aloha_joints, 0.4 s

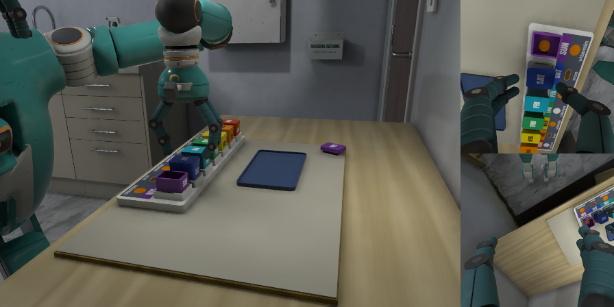R joints 153 54 -77 99 131 -101 -6, 370 -36 308, 0 0 -100, 0 100 0, 126, tips 0 -75 146, 12 74 147, -12 74 147. L joints 91 90 -48 126 -77 95 -88, 408 272 89, 0 0 -100, -86 -51 0, 58, tips 0 39 145, 12 -37 146, -12 -37 146. Torso joints 385. Base. Camera 923 -162 310, -65 69 -33, 73 68 -3
[1.584, 1.564, -0.836, 2.200, -1.343, 1.667, -1.538, 0.46, 0.000, 0.039, 0.145, 0.012, -0.037, 0.146, -0.012, -0.037, 0.146, 2.669, 0.941, -1.349, 1.730, 2.291, -1.764, -0.108, 1.00, 0.000, -0.075, 0.146, 0.012, 0.074, 0.147, -0.012, 0.074, 0.147, 0.385, 0.000, 0.000, 0.000]

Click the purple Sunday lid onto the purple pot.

[1.539, 1.696, -0.828, 2.054, -1.310, 1.657, -1.312, 0.47, 0.000, 0.039, 0.146, 0.012, -0.036, 0.146, -0.012, -0.038, 0.146, 2.667, 0.942, -1.349, 1.730, 2.291, -1.763, -0.109, 1.00, 0.000, -0.075, 0.146, 0.012, 0.074, 0.147, -0.012, 0.074, 0.147, 0.386, 0.000, 0.000, 0.000]
